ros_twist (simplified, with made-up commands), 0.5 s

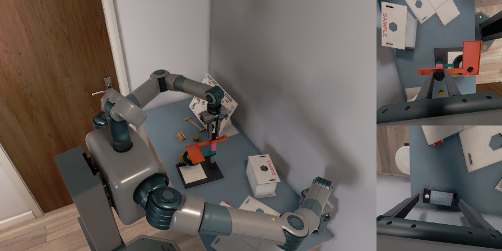R 746 -416 42, 10 -2 -99, 21 98 0, 128. L 565 126 259, 2 0 -100, -99 14 -2, 32. Base. Camera -147 -739 1317, 41 63 -66, 83 -56 -2

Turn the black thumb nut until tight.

right_twist: {linear: {x: 0.000, y: 0.000, z: 0.000}, angular: {x: 0.00, y: 0.00, z: 0.00}}
right_gripper: {position: 0.128}
left_twist: {linear: {x: 0.000, y: 0.000, z: 0.000}, angular: {x: 0.04, y: 0.01, z: -1.67}}
left_gripper: {position: 0.022}
cmd_vel: {linear: {x: 0.000, y: 0.000}, angular: {z: 0.000}}
